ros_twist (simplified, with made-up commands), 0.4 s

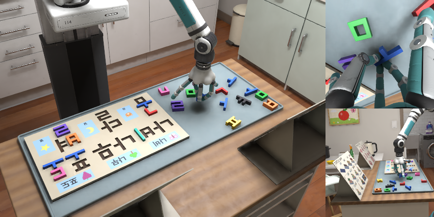R 541 366 852, 0 0 -100, 100 0 0, 10, tips 0 -11 147, 105 -34 136, 8 12 146, -8 12 147, -106 -35 134. Base. Camera 1432 -268 1698, -68 35 -65, 45 89 1

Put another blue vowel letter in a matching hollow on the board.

twist: {linear: {x: 0.051, y: -0.191, z: 0.050}, angular: {x: 0.01, y: 0.01, z: 0.86}}
gripper: {position: 0.000}
thumb: {thumb_x: 0.000, thumb_y: 0.000, thumb_z: 0.000}
index: {index_x: 0.000, index_y: 0.000, index_z: 0.000}
middle: {middle_x: 0.000, middle_y: 0.000, middle_z: 0.000}
ring: {ring_x: 0.000, ring_y: 0.000, ring_z: 0.000}
little: {little_x: 0.000, little_y: 0.000, little_z: 0.000}
cmd_vel: {linear: {x: 0.000, y: 0.000}, angular: {z: 0.000}}
